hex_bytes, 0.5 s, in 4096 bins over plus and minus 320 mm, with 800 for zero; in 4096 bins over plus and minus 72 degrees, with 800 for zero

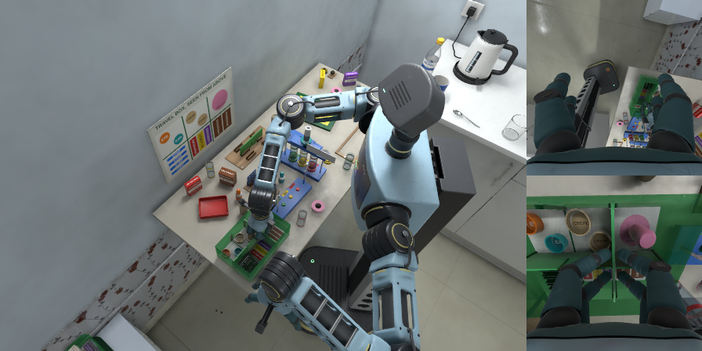R 7 1131 551, 0 100 2, 62 -2 78, 8, tips 19 -12 131, 19 12 131, -19 12 131, -19 -12 131. L 43 872 228, 0 100 1, -89 0 47, 112, tips 19 66 131, 19 -66 131, -19 -66 131, -19 66 131. Base. Camera 1190, 1 82 57, 100 -1 0

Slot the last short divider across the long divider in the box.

8068026E8800800800EBB800800800800800800800800800800800800800800800800800800000800800800800800800800800800800800800800800800
